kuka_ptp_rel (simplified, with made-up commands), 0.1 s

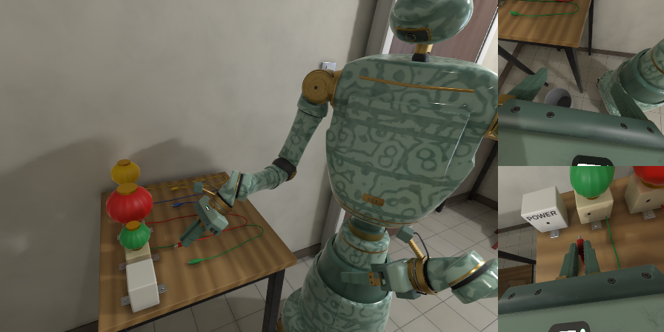R joints 9 13 3 104 11 -77 -127, 522 -394 70, 66 -36 -66, -48 -88 0, 11. L joints 45 39 -65 103 -105 68 -99, 368 35 94, -19 -74 -64, -86 44 -25, 110. Torso joints 368. Base. Camera 901 33 584, -76 -47 -45, -55 83 6

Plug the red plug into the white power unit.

R: PTP_REL {A1 2.20, A2 -1.36, A3 -1.45, A4 -2.63, A5 -2.05, A6 0.27, A7 0.95}
R: GRIP(0.2)
L: PTP_REL {A1 -0.01, A2 -0.04, A3 -0.04, A4 0.04, A5 -0.10, A6 -0.04, A7 0.11}
